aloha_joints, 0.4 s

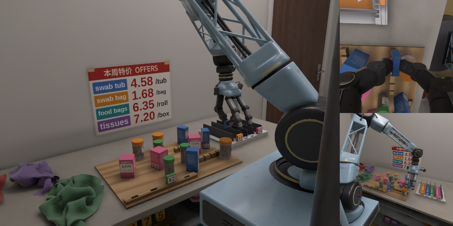R joints -21 39 -66 118 39 57 118, 516 -277 156, -9 1 -100, -99 8 9, 5, tips 0 -16 174, 30 94 176, 0 12 177, -30 96 176. Torso joints 500. Camera -156 552 499, 76 -58 -28, -62 -79 -4
[-0.360, 0.681, -1.156, 2.052, 0.689, 0.990, 2.052, 0.03, 0.000, -0.016, 0.174, 0.030, 0.094, 0.176, 0.000, 0.012, 0.177, -0.030, 0.096, 0.176, 0.500]

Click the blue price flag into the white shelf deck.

[-0.107, 0.783, -1.085, 1.879, 0.714, 1.043, 1.931, 0.00, 0.000, 0.013, 0.159, 0.030, 0.094, 0.176, 0.000, -0.032, 0.148, -0.030, 0.096, 0.176, 0.499]
